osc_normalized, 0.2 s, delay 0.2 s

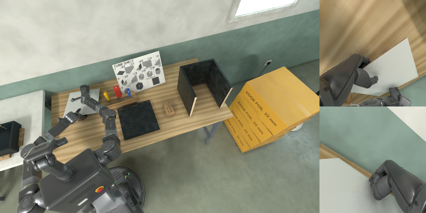R 814 -296 780, 49 -8 -87, 82 -31 49, 0, tips 21 44 80, 17 48 125, 6 43 75, -10 40 66, -23 39 60. L 609 -175 818, 83 -45 -32, 28 -15 95, 15, tips 15 -32 124, 21 -63 125, 4 -61 125, -12 -62 122, -27 -63 109. Base. Camera -352 -285 2033, 41 -31 -86, -62 -78 -2

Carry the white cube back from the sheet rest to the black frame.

[0.000, 0.000, 0.000, 0.000, 0.000, 0.000, 1.00, 0.000, 0.000, 0.000, 0.007, -0.005, -0.002, 0.000, 0.000, 0.000, 0.000, 0.000, 0.000, 0.000, 0.000, 0.000, 0.000, 0.000, 0.000, 0.000, 0.000, 0.000, 0.95, 0.001, -0.015, 0.000, 0.000, 0.015, 0.000, 0.000, 0.018, 0.001, 0.000, 0.018, 0.000, 0.000, 0.020, 0.001, 0.000, 0.000, 0.000]
